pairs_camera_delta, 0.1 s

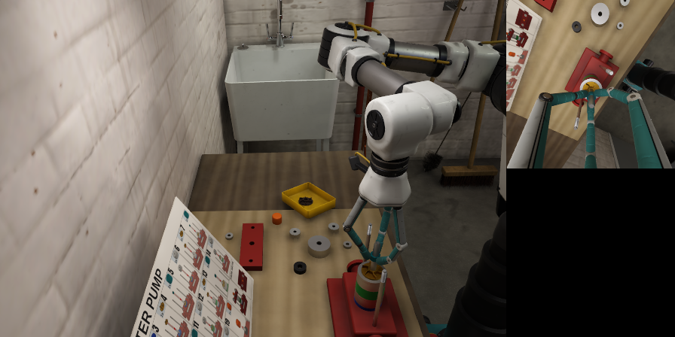R 236 167 781, 6 83 55, 100 -3 -6, 14, tips 0 -12 199, 13 7 199, -12 7 199. Camera 788, -5 -83 -56

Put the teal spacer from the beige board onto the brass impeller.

position x=+1 y=+20 z=+13 rotation rx=+0.0 ry=-0.1 rz=+0.0 grip=-14 thumb thumb_x=+0 thumb_y=+7 thumb_z=-2 index index_x=-9 index_y=-5 index_z=-3 middle middle_x=+8 middle_y=-5 middle_z=-3
